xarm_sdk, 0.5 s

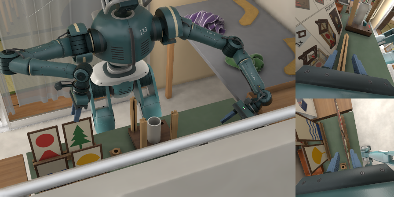R 333 -315 226, 3 -27 -96, -100 0 -3, 32. L 467 328 65, 0 -86 -50, -100 -1 1, 46. Base. Camera 1559 -474 1378, -70 27 -66, 36 93 0
right.set_servo_cartesian([333.4, -315.0, 226.4, -178.0, -15.8, -90.6])
right.set_gripper_position(249)
left.set_servo_cartesian([467.3, 328.3, 65.3, 179.0, -59.8, -88.8])
left.set_gripper_position(358)
base.move(0.0, 0.0, 0.0)

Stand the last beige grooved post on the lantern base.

right.set_servo_cartesian([333.4, -315.1, 226.4, -178.1, -15.8, -90.6])
left.set_servo_cartesian([467.5, 329.1, 56.2, 179.9, -59.8, -90.3])
base.move(-0.2, -0.1, 0.0)
